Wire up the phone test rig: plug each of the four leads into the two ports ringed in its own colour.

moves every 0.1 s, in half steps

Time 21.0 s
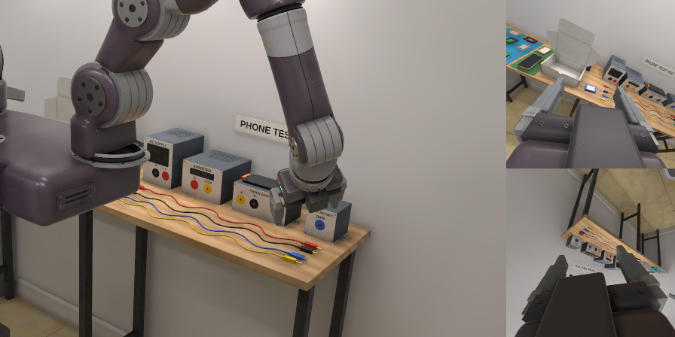C519 R531597488507573568408531477094e495497463 L349590617540529587592483464094e326505566

hold
B504499500
B515495499
R502500503 L502500503 B530490498
B543486498
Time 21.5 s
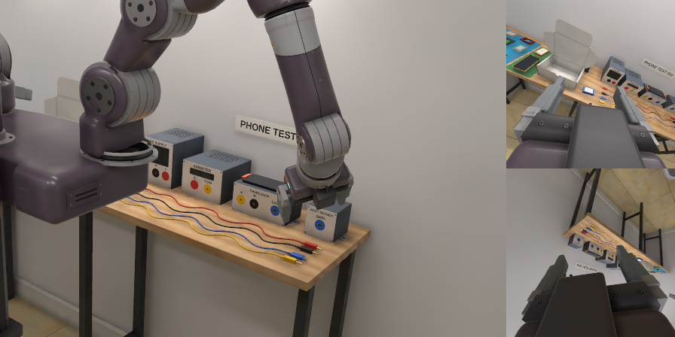C519 R537596493508572568408532477094e500497467 L355590622540529587591482464094e332505570

B551484497
B555482497
B553483497
B547485498
B536488498
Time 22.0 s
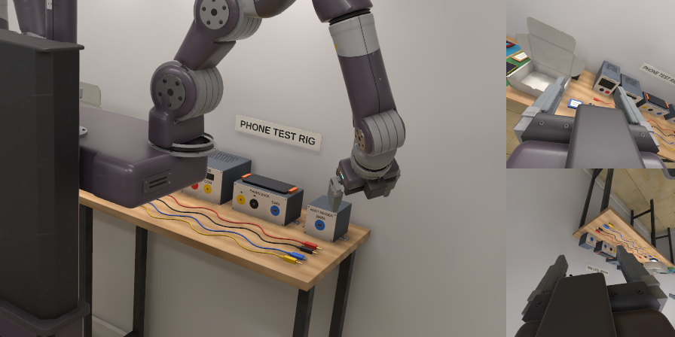C519 R561597512508573568407530478094e521497486 L380590643541530586591483463094e354505590

B524492499
hold
hold
hold
hold
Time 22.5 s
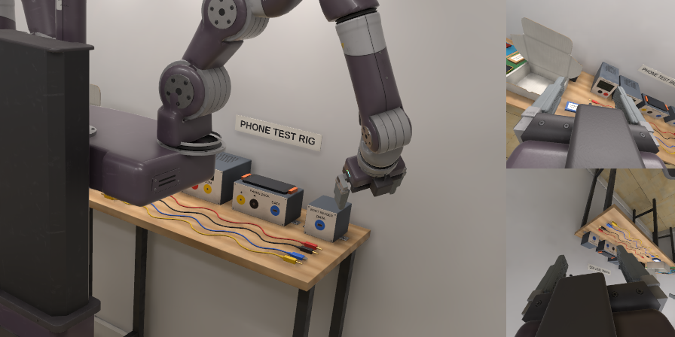C519 R562597513508573568407531478094e526497489 L382590645541529587591483463094e359505594

hold
hold
hold
hold
hold
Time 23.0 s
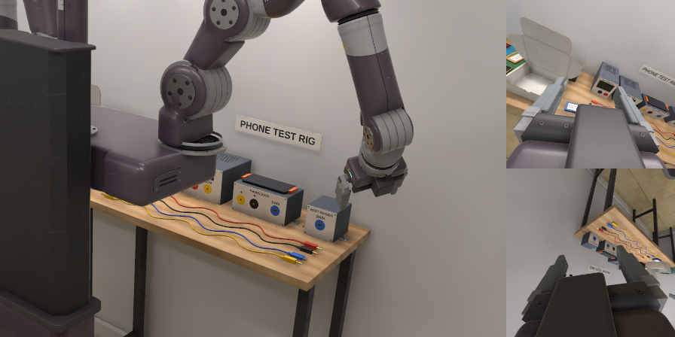C519 R563597514508573568407531478094e526497489 L383590645541529586591483463094e359505594

hold
L504502502498502501500
L511510509491506501500
L517524518479506502500
L518538524468506502500
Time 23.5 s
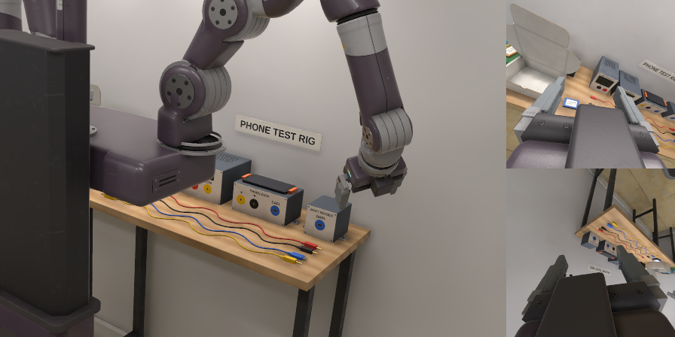C519 R563597514508573568407531478094e526497489 L385594648544539581590480461094e361503597

L523546530459504503500
L524548537451502506500
L528546542447494511500
L532538544447486514500
L538522547449478517500
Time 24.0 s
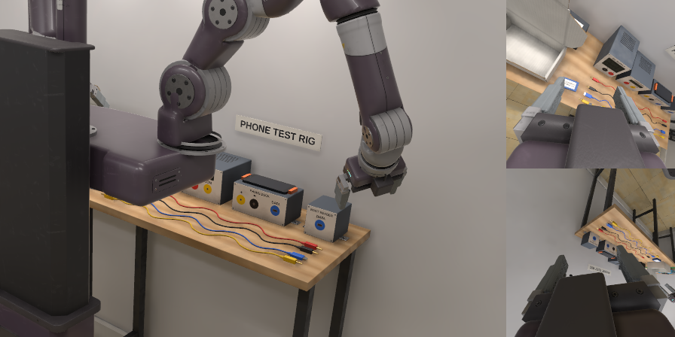C519 R563597514508573568407531478094e526497489 L393606658535575556594473477094e377498607

L539506548455462518500
L541492547461444517500
L548478540470432513500
L558464529478426510500e584486485
L570454511486426507500e578486479
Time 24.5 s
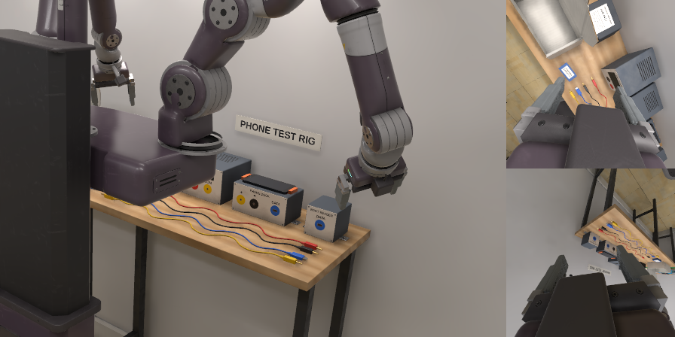C519 R563597514508573568407531478094e526497489 L407601669497592540591486539094e401491608

L574448496493430504500
L574448482498438504500
L569452471499446503500
L559458466498454501500
L544466468500464500500
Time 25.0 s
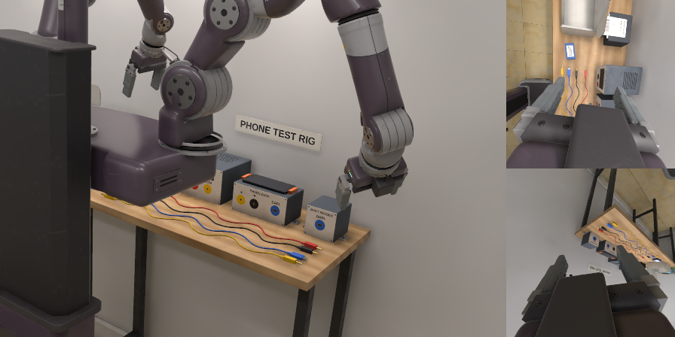C519 R563597514508573568407531478094e526497489 L426588663475592531560490580094e416488600

L528478477500476500500
L511490488500488500500
L501498497
hold
L496500501
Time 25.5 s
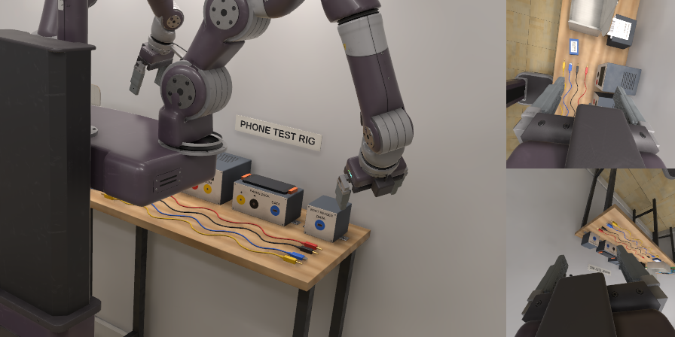C519 R563597514508573568407531478094e526497489 L430586661472591529553489584094e419488599

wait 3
L494498499
hold
L494500499
hold
hold
R495496511496498501497 L497498499500500500493
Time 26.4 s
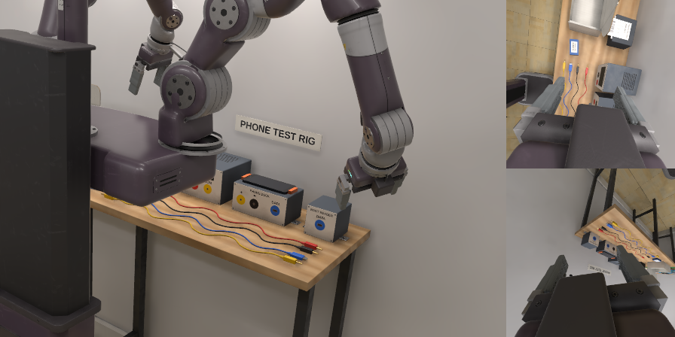C519 R563597514508573568407531478094e526497489 L429586661472592529553489584094e419488598

R491496526490496499500 L497498499500500500486
R486494541484494498495
R483492554479490497486 L496500501500500500494
R479490569473486496500
R477488578469486494492 L498500501500500500493
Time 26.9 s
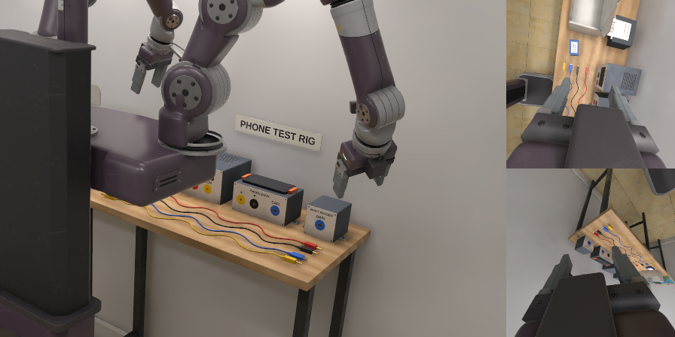C519 R561596524505582558409528468077e522490502 L429586661472591529553489584074e419488598

R476486583468486492500
R477486585467484491491 L497498499500500500494
R479486584469482489500 L496498498
R481484583471482488492 L496498498499498498493
R482484582471482486500
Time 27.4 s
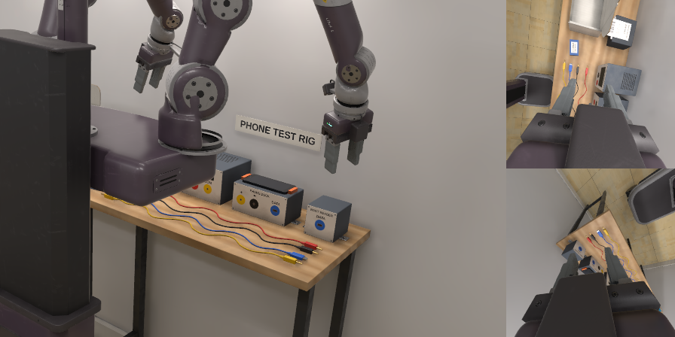C519 R555593550506596528419521446052e512483522 L429586661472592529552490584054e419488598

R481486583471482486492 L499498498500500500494
R481486583473484484500
R481484583474484483492 L499500498500500500493
R482484582474482483500
R483486579475482481492 L496498498500500500494
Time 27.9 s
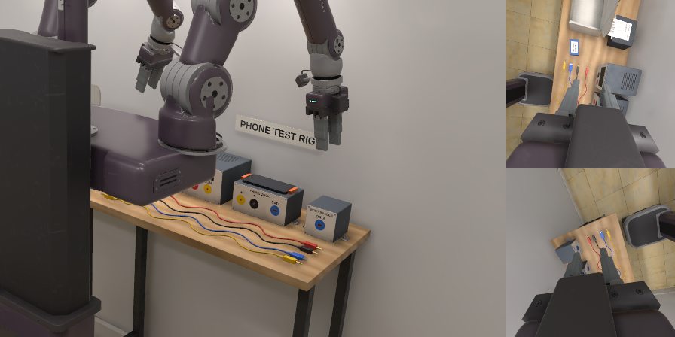C519 R551590572519598503432515428036e505483538 L429586661472592529552490585041e419488598

R485486575477482479500
R486486569481484482497 L499498498500500500494
R489490555486486486500
R492492539488490489500 L499498498500500500494
R496494527492492491500
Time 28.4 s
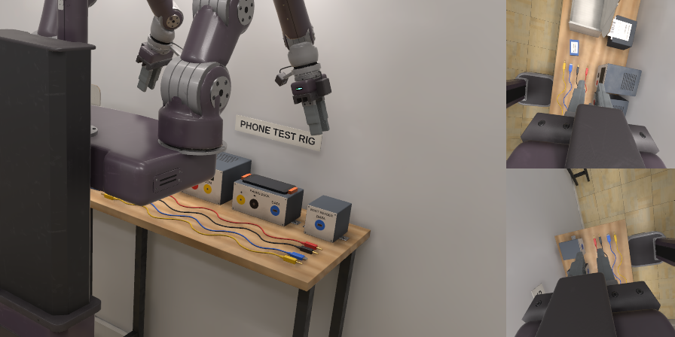C519 R548586590534593489445511417025e501488551 L429586661471591529553490585023e419488598

R496494519496494493500
R497496509
R498498501500500500497
R499500498500500500497
hold
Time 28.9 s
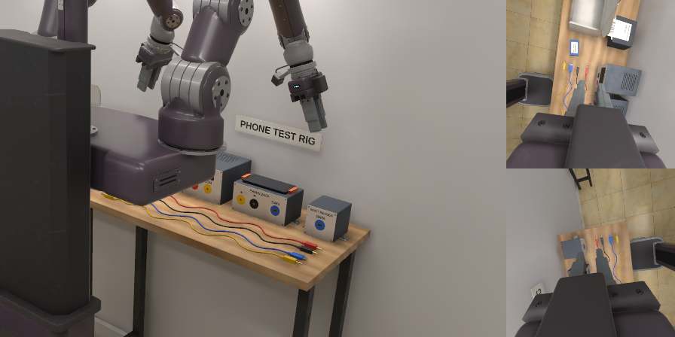C519 R547586593537592488447510416022e501489554 L429586661471591529552490585023e419488598

hold
R498498497
hold
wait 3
L501498497
R499498496 L502498496
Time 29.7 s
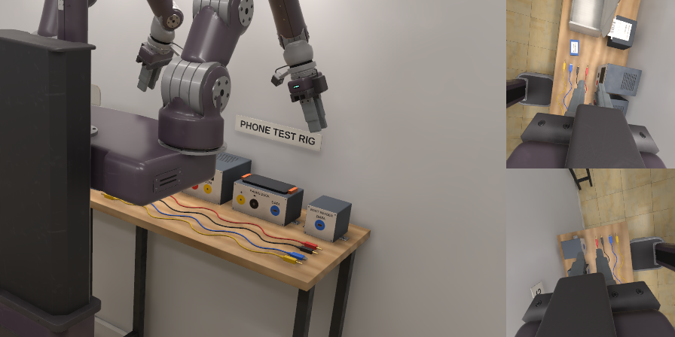C519 R547586592537592488447510416022e500489554 L429586661471591529552490585023e419488598

hold
hold
hold
L498500497
R499506498e501508502 L498506497e501508502
R499516498e501520502 L499516498e501518502
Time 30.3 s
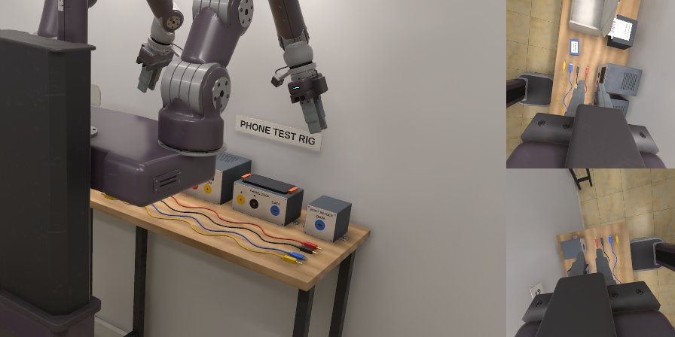C519 R547587592537592488447510416022e500489553 L429587661472591529552490585023e419488598

R499526498e500530500 L499528498e501530502
R499534498e500536500 L499534498e500538500
R498542497e501542502 L499540498e501542502
R499550496e503546505 L499550498e503546505
R499548498e503546505 L499550498e503546505
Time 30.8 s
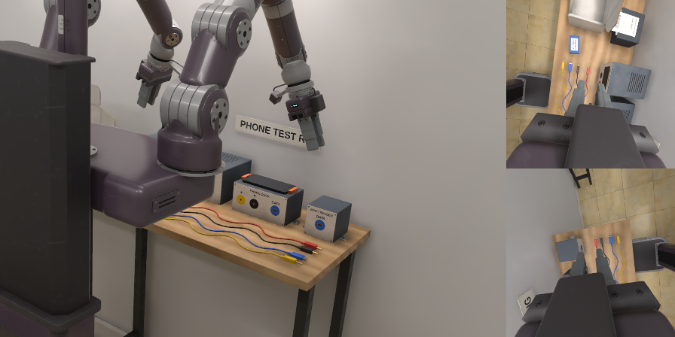C519 R547599592537592488447510416022e501499554 L429599661471591529552490585023e419498599

R499542498e501544502 L499540498e501542502
R499538498e500542500 L498536497e500540500
R498538497e501542502 L499538496e500540500
R499540498e501542502 L501540497e501542502
R499538498e501542502 L499538498e500542500
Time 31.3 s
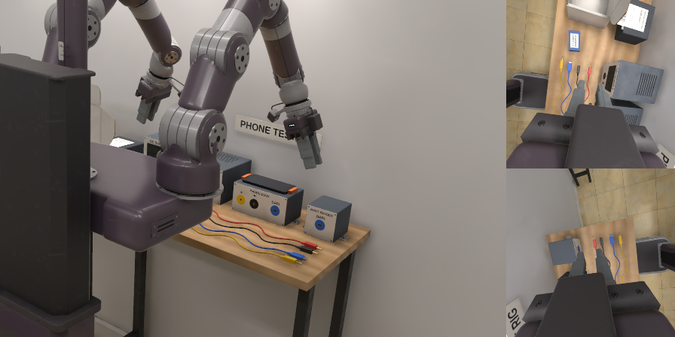C519 R547610592537592488447510416022e501511554 L429610660471591529553490585023e420510599

R499538498e501542502 L499538498e500542500
R499538498e500542500 L499538498e500540500
R499540498e501544502 L499540498e501542502
R501538497e500542500 L499538498e500542500
R501540497e501542502 L499538498e500542500
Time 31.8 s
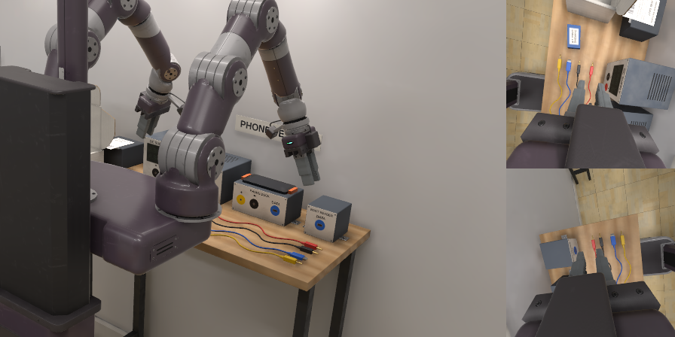C519 R547621592538592488447510416022e501522554 L429621661472591529552490585023e419521599

R498542497e501542502 L499542498e501542502
R499538498e500540500 L499538498e501540502
R499538498e500540500 L499538498e500540500
R499538498e501540502 L499538498e500540500
R499538498e501540502 L499538498e500540500
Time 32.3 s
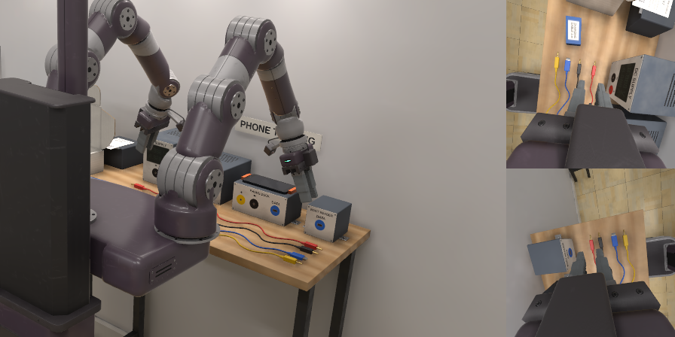C519 R547632592537592488447510416022e501533554 L429633661472591529552490585023e419532599

R499534498e500540500 L499536498e500538500
R499538498e500542500 L499538498e500540500
R499540498e501542502 L499538498e500542500
R499540498e501542502 L499538498e500542500
R499536498e500540500 L501536497e500540500
